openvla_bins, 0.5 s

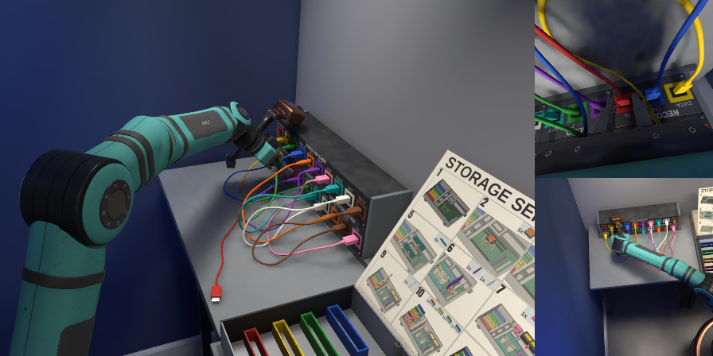R 50 -25 1254, 64 51 58, -36 -46 81, 29. Camera 641, 2 -88 -48

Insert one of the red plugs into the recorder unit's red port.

112 119 117 128 128 128 67
